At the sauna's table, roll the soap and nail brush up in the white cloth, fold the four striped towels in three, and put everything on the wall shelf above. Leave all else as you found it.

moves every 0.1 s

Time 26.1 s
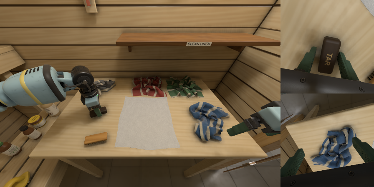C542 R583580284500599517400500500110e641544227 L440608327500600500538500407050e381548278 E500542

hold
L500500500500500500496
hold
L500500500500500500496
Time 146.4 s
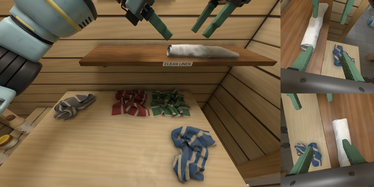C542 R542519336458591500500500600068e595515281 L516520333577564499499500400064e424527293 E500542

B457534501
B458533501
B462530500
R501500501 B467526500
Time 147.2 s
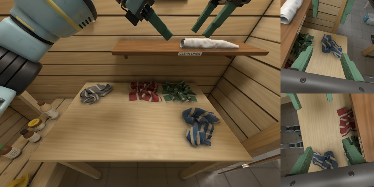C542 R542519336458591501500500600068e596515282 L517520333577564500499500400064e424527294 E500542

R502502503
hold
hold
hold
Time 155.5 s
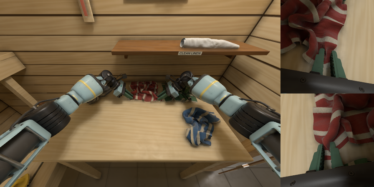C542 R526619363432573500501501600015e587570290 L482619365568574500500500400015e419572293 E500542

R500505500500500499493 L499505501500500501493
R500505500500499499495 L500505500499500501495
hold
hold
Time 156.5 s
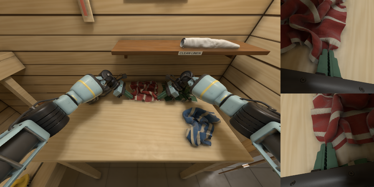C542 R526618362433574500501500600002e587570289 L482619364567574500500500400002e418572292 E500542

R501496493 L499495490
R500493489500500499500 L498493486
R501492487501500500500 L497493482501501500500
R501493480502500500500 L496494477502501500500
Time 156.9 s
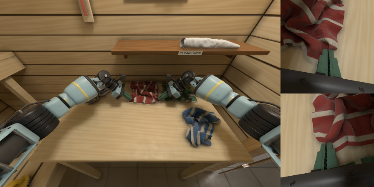C542 R526616357433575501501500600002e593569287 L481616357566575500499501400002e410573290 E500542

R502494473503500500500 L495494471503500500500
R503493466504500500500 L494493466503500500500
R503492463504500500500 L493493463503500500500
R503492464503499500500 L494492464503501500500
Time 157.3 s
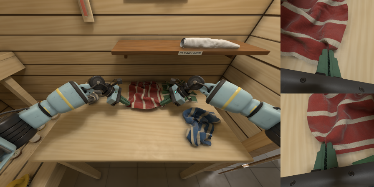C542 R527613342434575505501494600002e608569278 L478613343566575505500506400002e394575282 E500542

R502491467503499500500 L495491468503501500500
R502486474504500500500 L496486475504500499500
R501480479505500500500 L497481479504500499500
R501472483505499500500 L497473482505500500500
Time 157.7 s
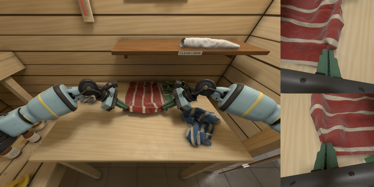C542 R528606331434574510501488599002e617567271 L476606332567574509500512401002e384574276 E500542

R501466484505499500500e514482490 L497466484506501500500
R501461486506500500500 L498460486506501500500
R501458488506500500500 L498458488505500500500
R501457491506500500500 L498457491506500500500
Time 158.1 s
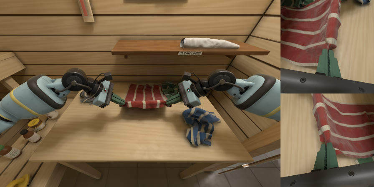C542 R528589326433573516501479598002e622559267 L475589326567573516500521402002e378567274 E500542

R501457495506500500500 L499457494506500500500
R501459499504500500500 L499459499504500500500e499479504
R500460501503499500500 L499461502503500500500
R500461504503499500500 L499462505502500500500
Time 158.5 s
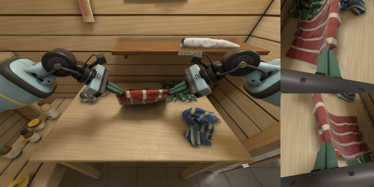C542 R528571325433572520500473596002e623553267 L475571326566572520499527404002e378559275 E500542

R501461506 L499461506502500500500
R501461508502500500500e494480507 L500460507503500500500
R500461509502500500500e493481508 L500460509503500500500
R501461510503500500500e491483509 L500460510e509479508
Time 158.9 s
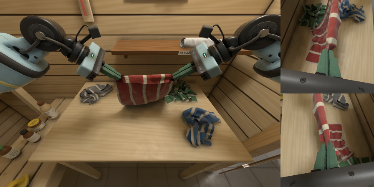C542 R529553329433571522500471596002e620544270 L475553329566571522499530405002e381550279 E500542

R501461510503500500500 L500462510502500500500
R501461510 L500461510503500500500
R500464509502500500500 L499464510503500500500
R500465510 L499464510
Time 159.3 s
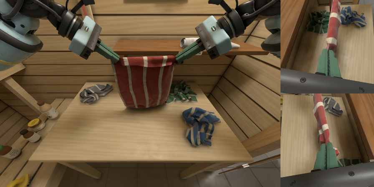C542 R529537333433570525500467594002e615538274 L475537334567570525499534406002e386542282 E500542

R500466510 L500466509
R500466509 L501466509
R500467509 L500466510
R500468510 L500467510
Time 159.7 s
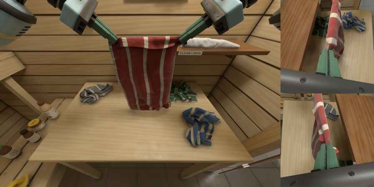C542 R529523338433570525500467594002e609531278 L475523338567571524499533406002e392533285 E500542

R500469511 L500469510
R500469512 L500470511
R500471511 L500471511
R500477509 L500476509
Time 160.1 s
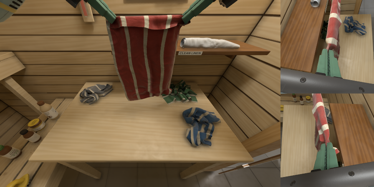C542 R529510343434570525500467594002e601522281 L475510343567571524499533406002e400524286 E500542

R501484507 L500483507
R500491504 L500492504
hold
hold
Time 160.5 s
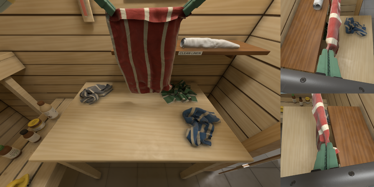C542 R529507344434570525501467594002e597519282 L475507344566571525499534406002e404521286 E500542

hold
hold
hold
hold
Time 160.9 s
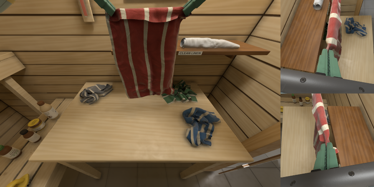C542 R529507344434570525501467594002e597519282 L475507344567570525499534406002e403521286 E500542

hold
hold
hold
hold
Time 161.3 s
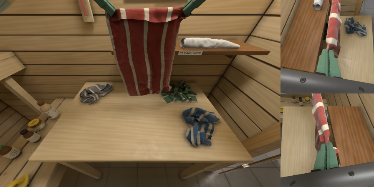C542 R529507344434570525501467594002e597519282 L475507344567570525499534406002e403521286 E500542

hold
hold
hold
hold
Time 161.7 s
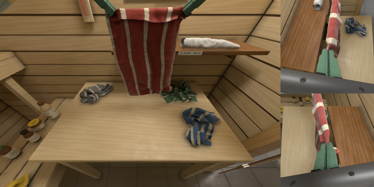C542 R529507344434570525501467594002e597519282 L475507344567570525499534406002e403521286 E500542

hold
hold
hold
hold
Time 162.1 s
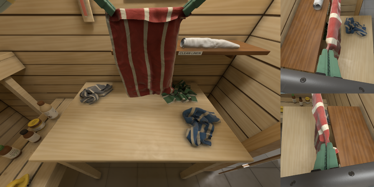C542 R529507344434570525501467594002e597519282 L475507344567570525499534406002e403521286 E500542

hold
hold
hold
hold
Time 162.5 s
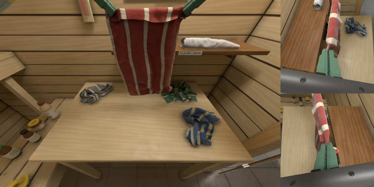C542 R529507344434570525501467594002e597519282 L475507344567570525499534406002e403521286 E500542

hold
hold
hold
hold
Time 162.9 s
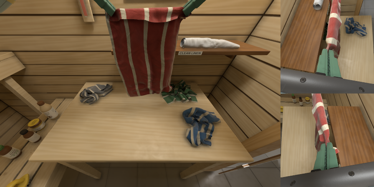C542 R529507344434570525501467594002e597519282 L475507344567570525499534406002e403521286 E500542

hold
hold
hold
hold
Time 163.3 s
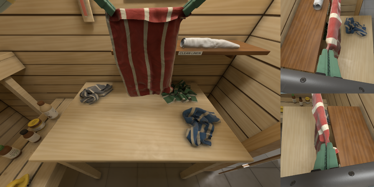C542 R529507344434570525501467594002e597519282 L475507344567570525499534406002e403521286 E500542

hold
hold
hold
hold
